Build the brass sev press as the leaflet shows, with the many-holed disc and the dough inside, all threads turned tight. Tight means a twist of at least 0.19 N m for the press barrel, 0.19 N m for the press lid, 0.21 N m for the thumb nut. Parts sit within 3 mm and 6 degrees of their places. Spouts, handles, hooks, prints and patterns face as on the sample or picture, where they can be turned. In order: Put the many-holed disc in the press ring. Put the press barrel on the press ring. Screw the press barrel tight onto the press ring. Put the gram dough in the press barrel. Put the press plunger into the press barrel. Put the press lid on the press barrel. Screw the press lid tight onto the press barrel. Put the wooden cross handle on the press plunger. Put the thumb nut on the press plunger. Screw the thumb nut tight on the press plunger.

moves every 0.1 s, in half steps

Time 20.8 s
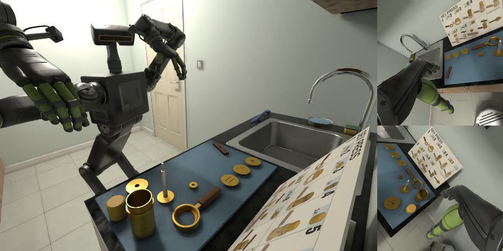C522 R434528334501600501592500460096t515488623i521606624m504606625r487607622l472604602e359531355 L478519434500600501409500541096t515512623i521394624m504394625r487393622l472396602e483474518

R500496502 L499498504
R500490502e500496500 L499492502
R499476504e503484497 L499478502e499480496
R501460504e495458503 L499462502e499464496
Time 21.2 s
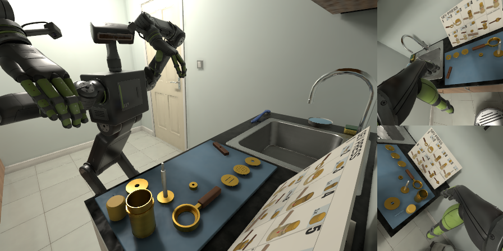C522 R433525334501600501592500460096t515488623i521606624m504606625r487607622l472604602e359530355 L478515434500600501409500541096t515512623i521394624m504394625r487393622l472396602e482473517

R500448502e484434510 L499452504e498456499
R500448502e484430510 L499452504e497456497
R501456504e498456500 L499458504e499460496
R501470504e525504486 L499472502e501468496
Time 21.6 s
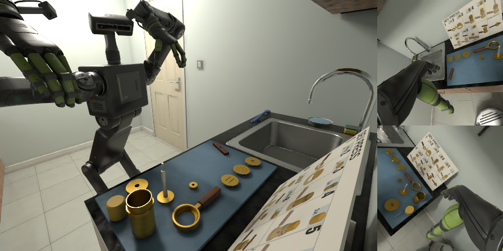C522 R433515334500600501591500460096t515488623i521606624m504606625r487607622l472604602e356516357 L478506434500600501409500541096t515512623i521394624m504394625r487393622l472396602e482464518

hold
hold
L499500504
hold
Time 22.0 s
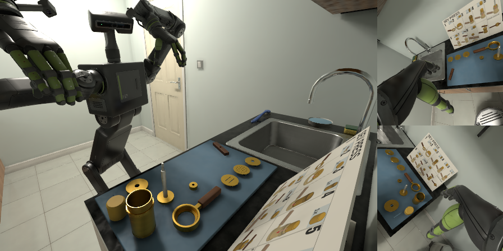C522 R434515334501600501592500460096t515488623i521606624m504606625r487607622l472604602e359519355 L478506434500600501409500541096t515512623i521394624m504394625r487393622l472396602e483462517

hold
hold
R502500501
R507504503502500500500
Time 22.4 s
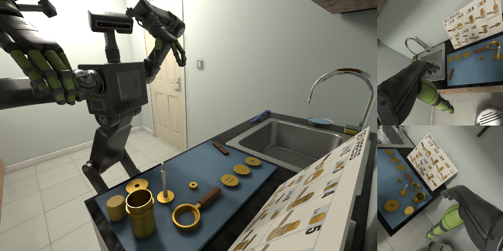C522 R434515334501600501592500460096t515488623i521606624m504606625r487607622l472604602e359518355 L478506434500600501409500541096t515512623i521394624m504394625r487393622l472396602e483462518

R513508503503500497500e509510496
R520510506507500496500e511514495
R527514508509500496500e516514496
R535518510509500496500e521516491
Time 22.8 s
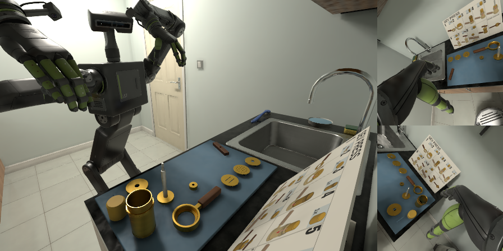C522 R439519335503600507591500460096t515488623i521606624m504606625r487607622l472604602e361521354 L478506434500600501409500541096t515512623i521394624m504394625r487393622l472396602e483461517

R542522513509500496500e526520488
R551524517511498495500e530518489
R556524522513498495500e532518488
R562524529513496495500e534512488
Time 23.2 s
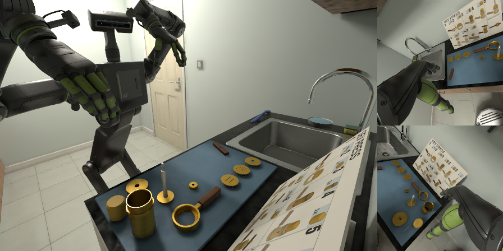C522 R451524339506599516592501461096t515488623i521606624m504606625r487607622l472604602e368525352 L478506434500600501409500541096t515512623i521394624m504394625r487393622l472396602e483461518

R567522533513496495500e538508489
R573520540511496495500e545504489
R579520547510496498500e549502491
R580518553510494498500e553496492
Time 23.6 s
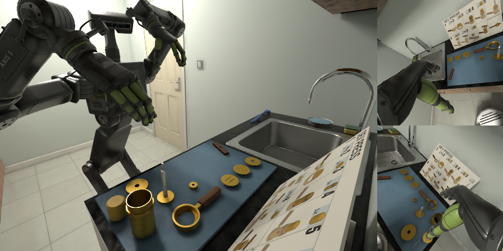C522 R467529348507597524594502465096t515488623i521606624m504606625r487607622l472604602e378526350 L478506434500600501409500541096t515512623i521394624m504394625r487393622l472396602e482462518

R579514557508494498500e554490493
R576510560504494501500e554482493
R573506565502494501500e556474501
R569506566500496502500e554470502
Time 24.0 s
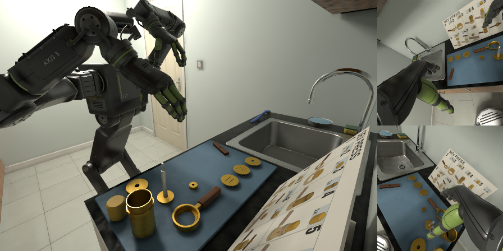C522 R484531361504596527595504469096t515488623i521606624m504606625r487607622l472604602e390522349 L478506434500600501409500541096t515512623i521394624m504394625r487393622l472396602e482461517

R564504563496496501500e552464504
R559504560494498501500e549458507
R552502556493498504500e545452510
R544502549491500504500e542450513
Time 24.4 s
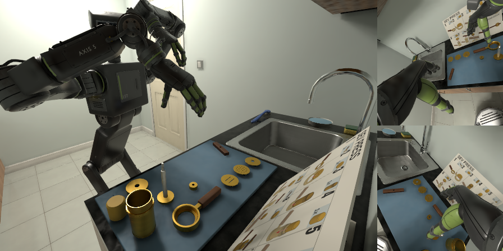C522 R496533373501597522596506471096t515488623i521606624m504606625r487607622l472604602e400513350 L478506434500600501409500541096t515512623i521394624m504394625r487393622l472396602e482462517

R539502542490502502500e536452514
R531502536488502503500e528450516
R525500527488504503500e523450517
R521496520488504501500e521454518
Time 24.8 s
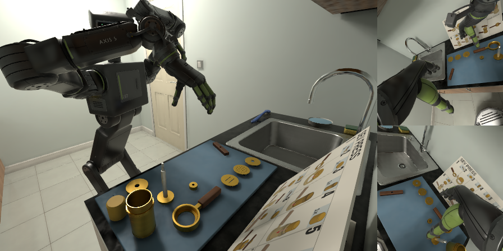C522 R502533379500599515595505469096t515488623i521606624m504606625r487607622l472604602e407502354 L478506434500600501409500541096t515512623i521394624m504394625r487393622l472396602e482461517

R517496512486506501500e517454519
R512496507488506501500e513456520
R509494502490506500500e508464517
R506494499490506500500e506470515
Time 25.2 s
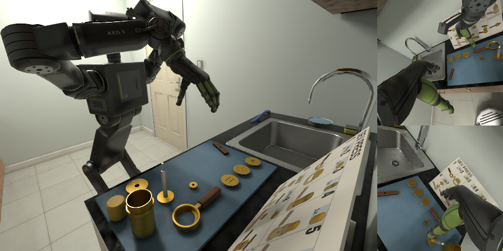C522 R505533379499600505593503464096t515488623i521606624m504606625r487607622l472604602e410493358 L478506434500600501409500541096t515512623i521394624m504394625r487393622l472396602e482462517

R506494499489504498500e505472513
R502496500494504499500
R500494500496502499500e502486508
R500496500
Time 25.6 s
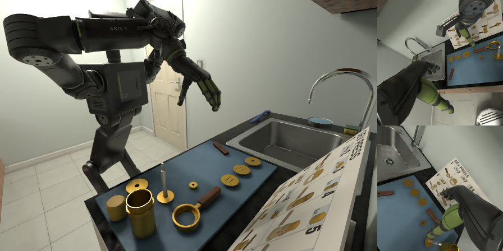C522 R506532378500600501592500462096t515488623i521606624m504606625r487607622l472604602e410489360 L478506434500600501409500541096t515512623i521394624m504394625r487393622l472396602e482461517

R499496502498500500500
R499498502
hold
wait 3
R497496505
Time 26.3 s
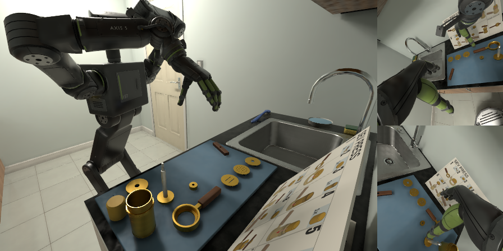C522 R506532378500600500592501462096t515488623i521606624m504606625r487607622l472604602e410488360 L478506434500600501409500541096t515512623i521394624m504394625r487393622l472396602e482462517

R497494507
hold
hold
hold
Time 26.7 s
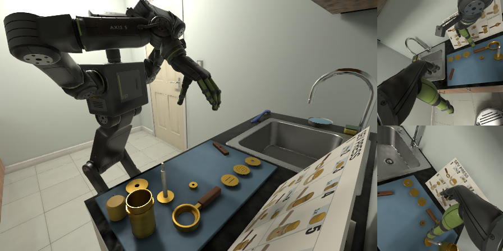C522 R506532378500600500592501462096t515488623i521606624m504606625r487607622l472604602e410488361 L478506434500600501409500541096t515512623i521394624m504394625r487393622l472396602e482462517

B502497498
B508488491
B516475482
B523463474
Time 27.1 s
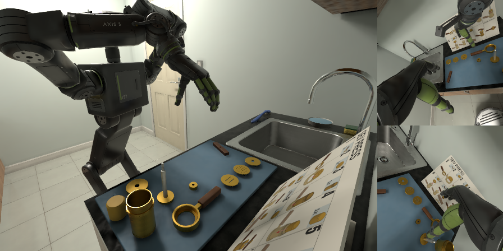C522 R504531372500600499591500459096t515488623i521606624m504606625r487607622l472604602e408488354 L477505429500600500410500543096t515512623i521394624m504394625r487393622l472396602e484462509

B528456469
B529455468
B526460472
B519470479
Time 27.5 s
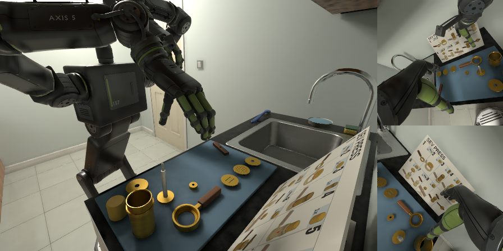C522 R497533337499600501587501451096t515488623i521606624m504606625r487607622l472604602e399488333 L475506395500600502414499551096t515512623i521394624m504394625r487393622l472396602e489462480

B510484488
hold
hold
hold
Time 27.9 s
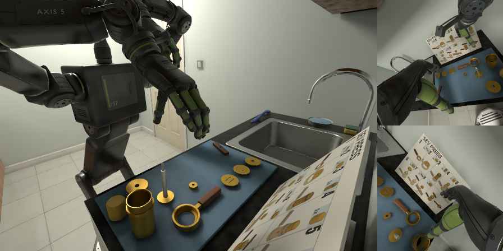C522 R494531335500600500586500449096t515488623i521606624m504606625r487607622l472604602e397487328 L474505394500600500415500553096t515512623i521394624m504394625r487393622l472396602e490461475

hold
hold
hold
hold
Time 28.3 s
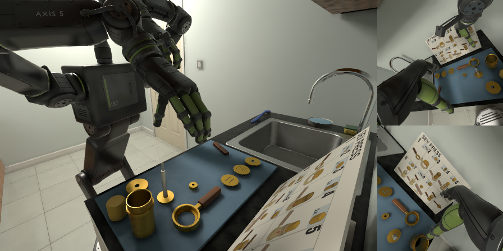C522 R494533332500600501586501449096t515488623i521606624m504606625r487607622l472604602e397488328 L474506391500600501415499553096t515512623i521394624m504394625r487393622l472396602e490462473

hold
hold
hold
Rt500511501i500489501m500488500r500488500l500491504 L533516511487500507500
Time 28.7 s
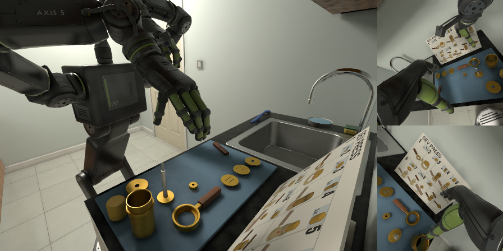C522 R494532333500600500586500449096t515488623i521605624m504606625r487606622l472604602e397488328 L474506392500600500415500553096t515512623i521394624m504394625r487393622l472396602e490461474

R500498500 L567534515477502516500
R512490509t500513501i500487501m500488500r500489500l500493504 L587542523472502521500
R524486525t500505500i500496500m500495500l500495502 L586540527472502519500
R539512544500494500500t500504500m500499500r500496500 L583540528472502519500
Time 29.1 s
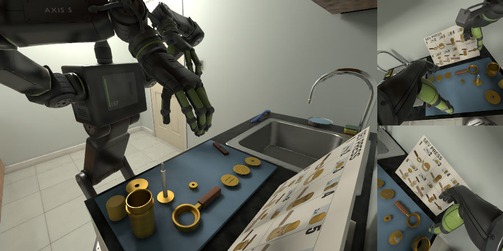C522 R498531335500600500586501450076t515501624i521592626m504593625r488594622l472594607e399487329 L492515395485597480416499555096t515512623i521394624m504394625r487393622l472396602e505474489

R553544558500490500500t500515500i500493500m500496500 L578540527472502519500
R559564560500486500500t500506500i500499500m500499500e567512515 L580542524472502519500
R559568560500484498500t500514500i500493500m500495500 L581542522471502517500
R559570560500482498500t500493500i500503500m500500499l501498501 L581542522473502517500e519578572
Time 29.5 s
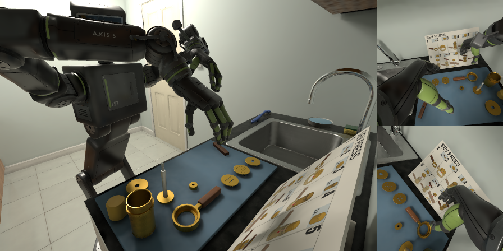C522 R510545348500600500591501460061t515513625i521587626m504590625r488591622l472592608e412489332 L509524399472587461418499557096t515512623i521394624m504394625r487393622l472396602e514492506

R559570560500482500500t500492500m500501500 L579542522474502519500e509572566
R559568558500482500500m500502500 L579540522472500519500
R557568559500482498500l501500500 L579542522472500519500
R557568559500482498500l500501500 L579542522472502519500
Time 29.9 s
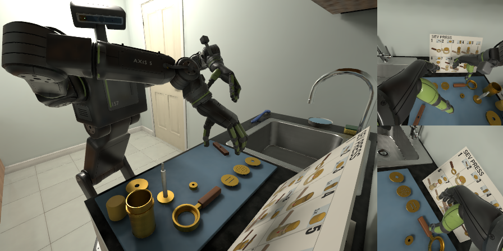C522 R522558360499600500596501471073t515503625i521591626m504591625r488591622l473591608e427496337 L524531403461575446418499558096t515512623i521394624m504394625r487393622l472396602e515508519

R557568559500484498500e570542537 L579542521472502519500
R558568556500484498500l499502500e568540544 L578542519472502519500
R558568556500482498500 L578544519471502517500
R556568557500482498500 L576544519473502517500
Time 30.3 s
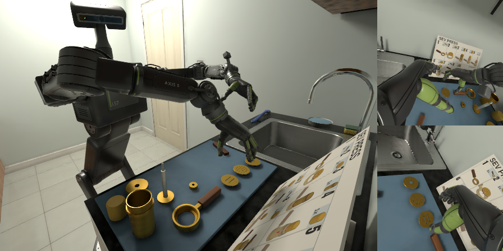C522 R537576374499600500599501485073t515503625i521591626m504591625r488591622l472591608e442505346 L543541407449552432420499560096t515512623i521394624m504394625r487393622l472396602e515522524

R554566555500484498500 L570540517475500516500
R543554543500486498500 L539524509484500510500
R530536530500490498500 L509506504
R512516516
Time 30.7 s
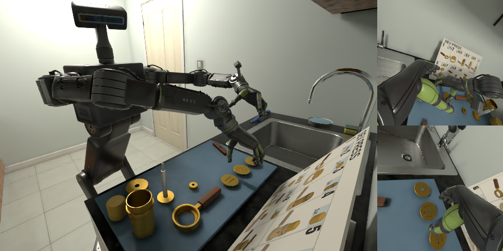C522 R546586383500600500600500495073t515503625i521591626m504591625r488591622l472591608e451517355 L551545409446542427420500560096t515512623i521394624m504394625r487393622l472396602e515531523

L493494497
hold
R498498499500500500500
hold
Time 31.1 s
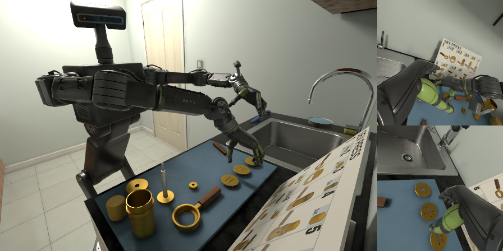C522 R546587383500600500600500495073t515503625i521591626m504591625r488591622l472591608e452518356 L551545408446542427420500560096t515512623i521394624m504394625r487393622l472396602e515531523

hold
hold
hold
R495496497 L493496497
R492496494 L491494496
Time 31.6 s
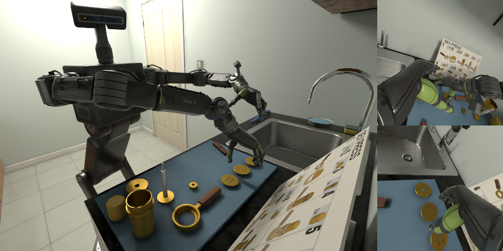C522 R546586383500600500600500494073t515503625i521591626m504591625r488591622l472591608e452518356 L551545408446542427420500560096t515512623i521394624m504394625r487393622l472396602e515531523

hold
hold
hold
R498514500
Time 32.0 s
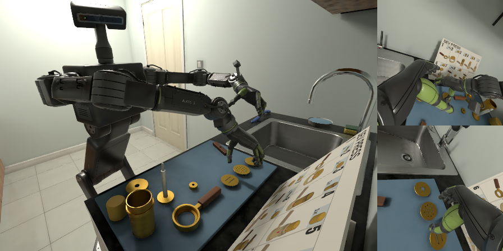C522 R545586383500600500600500494073t515503625i521591626m504591625r488591622l472591608e451517355 L550545408446542427420500560096t515512623i521394624m504394625r487393622l472396602e515531523

R500528502
R502536501e510520516
R502534501
R500534502
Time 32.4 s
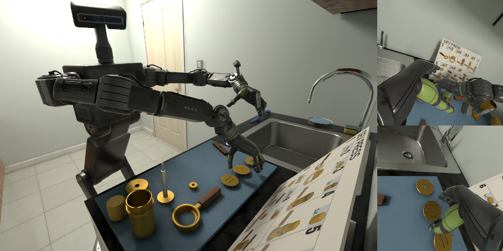C522 R547594383500600500600500495073t515503625i521591626m504591625r488591622l472591608e453521358 L550545408446542427420500560096t515512623i521394624m504394625r487393622l472396602e515531523

R500532502
R500526502
R498518500 L496496499
R496518501
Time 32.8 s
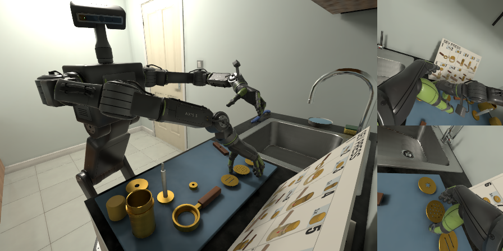C522 R547598383501600500600499494072t515503624i521590626m504590625r488591622l472591608e454525359 L550545408446542427420500560096t515512623i521394624m504394625r487393622l472396602e515531523

hold
hold
R492506508t500506500i500496500m500495501r500494500l500495501
R489496515t500512500i500491500r500489500l500495501
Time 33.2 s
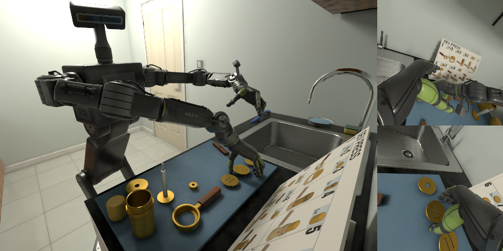C522 R547598383501600500600499494072t514503624i521590626m504590625r488590622l473590609e454525359 L550545408446542427420500560096t515512623i521394624m504394625r487393622l472396602e515531522

R490494517m500490500l500496500
Rt500502500i500501500m501498500r500496500l499499499
R492494502t500501500i500502500m501497500r500497500l499498498
Rt500502500i500500499m500499500r500497500l499497498
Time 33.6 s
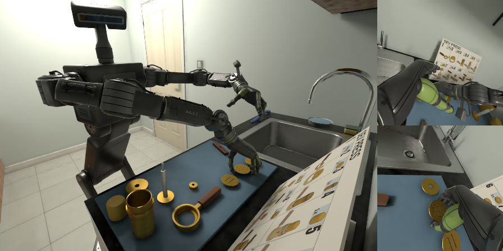C522 R547597386500600500600500494059t515511625i521585626m504584625r488581622l473582611e454523359 L550545408446542427420500560096t515512623i521394624m504394625r487393622l472396602e515531523

Rr500499500l500500498
Ri500498500
Rt500503500i500498500m500498500r500498500l500499500
Rr500497500
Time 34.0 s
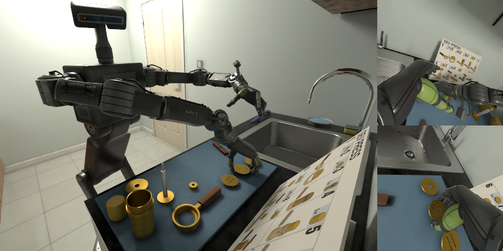C522 R547597386500600500600500494055t515512625i521583625m504582625r488580622l473581609e454523359 L550545408446542427420500560096t515512623i521394624m504394625r487393622l472396602e515531523

hold
hold
Rl500499500
hold
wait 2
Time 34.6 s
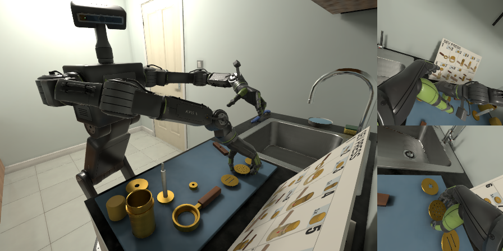C522 R547597386500600500600500494055t515512625i521583625m504582625r488577622l473578609e454523359 L550545408446542427420500560096t515512623i521394624m504394625r487393622l472396602e515531523

R496492499
R496486499
R493472497
R488460493500498500500
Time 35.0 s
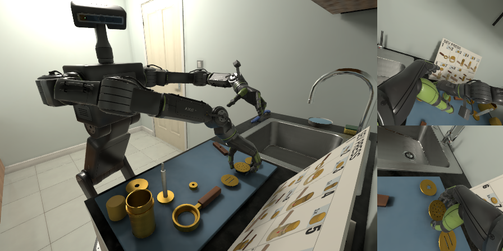C522 R546593385500600500600500495055t515512625i521583625m504582625r488577622l473578609e453522358 L550545408446542427420500560096t515512623i521394624m504394625r487393622l472396602e515531523

R465458471500494500500e475466463
R440464446500488500500
R426478431500484500500
R421492428502482500500
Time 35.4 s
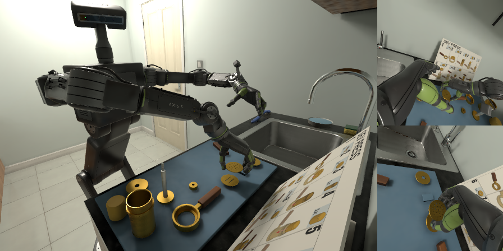C522 R534587373500600499600500504055t515512625i521583625m504582625r488577622l473578609e444515346 L550545408446542427420500560096t515512623i521394624m504394625r487393622l472396602e515531523

R421500428502482500500e429498433
R424502430500482502500
R424502431500484502500
R422502432500484500500
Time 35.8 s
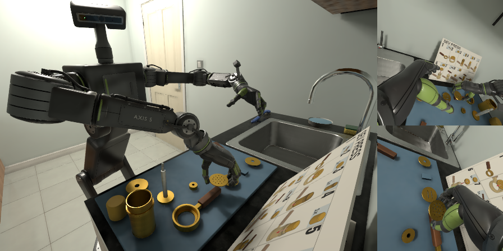C522 R519588358500600500599500517055t515512625i521583625m504582625r488577622l473578609e427515331 L550545408446542427420500560096t515512623i521394624m504394625r487393622l472396602e515531523

R422502430500482500500
R421502428500482500500e426518464
R424502430500482502500e423514471
R427502433500484502500e431518477
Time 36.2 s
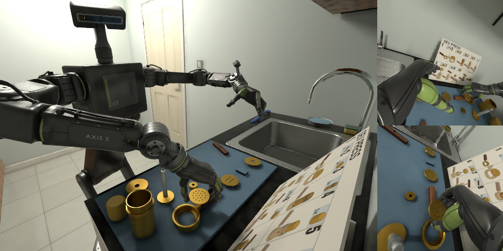C522 R503589342500600500596500529055t515512625i521583625m504582625r488577622l473578609e409519323 L550545408446542427420500560096t515512623i521394624m504394625r487393622l472396602e515531523

R440502444500486500500e445518484
R456500461500488500500
R477498479
hold
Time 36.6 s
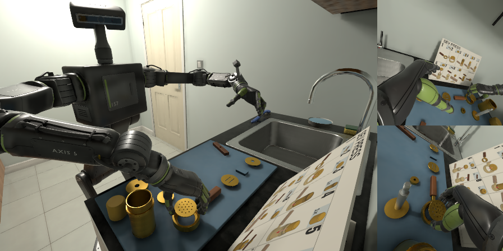C522 R495589335500600500594500535055t515512625i521583625m504582625r488577622l473578609e400521320 L550545408446542427420500560096t515512623i521394624m504394625r487393622l472396602e515531523

hold
hold
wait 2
R499498502
R499498504
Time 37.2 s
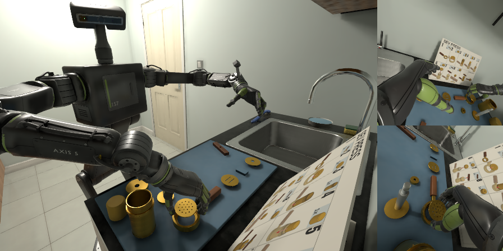C522 R495589335500600500594500535055t515512625i521583625m504582625r488577622l473578609e400521320 L550545408446542427420500560096t515512623i521394624m504394625r487393622l472396602e515531523

hold
hold
hold
R498502500498500500500
R498508499
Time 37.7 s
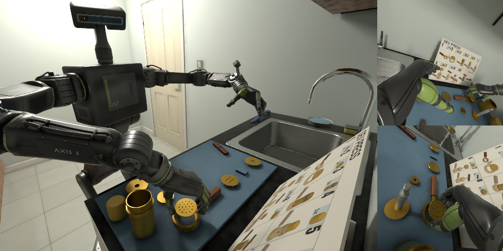C522 R495590335500600499594501535055t515512625i521583625m504582625r488577622l473578609e400521320 L550545408446542427420500560096t515512623i521394624m504394625r487393622l472396602e515531523

R498510499
R498510499
hold
R498500500
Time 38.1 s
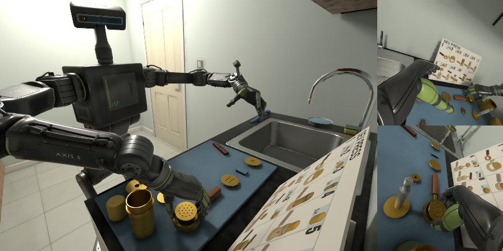C522 R495592335499600499594501535055t515512625i521583625m504582625r488577622l473578609e400523320 L550545408446542427420500560096t515512623i521394624m504394625r487393622l472396602e515531523

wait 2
Rt500501500i500499500
Rt499500500i500499500m500499500
Rt500498500i500502500m500502500r500502500l500502500
Rt500496500i500505500m500505500r500505500l500505500
Rt500492500i500508500m500508500r500513500l500511500
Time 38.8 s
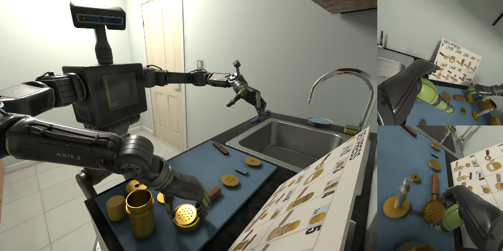C522 R495592335500600499594501535058t514510625i521584625m504583625r488579622l472580609e400523320 L550545408446542427420500560096t515512623i521394624m504394625r487393622l472396602e515531523

Rt500494500i500505500
hold
Rt501499500l500503499
hold
hold
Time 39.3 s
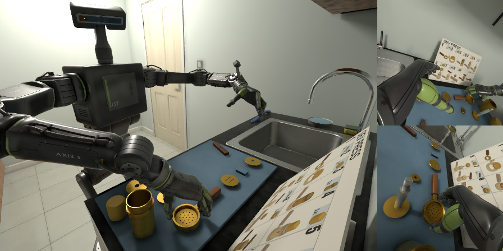C522 R495592335500600499594501535070t515504625i521589625m504589625r488590622l472590609e400523320 L550545408446542427420500560096t515512623i521394624m504394625r487393622l472396602e515531523

R498490500
R498478500
R499476502
R497486503
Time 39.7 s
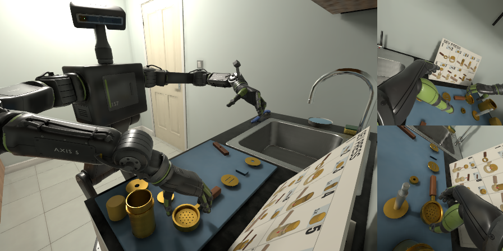C522 R496589335500600499594501535070t515504625i521589625m504589625r488590622l472590609e400521320 L550545408446542427420500560096t515512623i521394624m504394625r487393622l472396602e515531523

R496494501500500502500
hold
hold
R499476502500498498500t500493500i500507500m500507500r500507500l500507497
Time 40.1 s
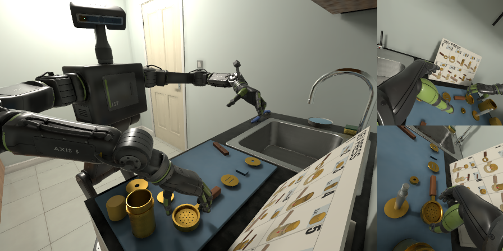C522 R495589335499600499594502535070t515504625i521589625m504589625r488590622l472590609e400521320 L550545408446542427420500560096t515512623i521394624m504394625r487393622l472396602e515531523

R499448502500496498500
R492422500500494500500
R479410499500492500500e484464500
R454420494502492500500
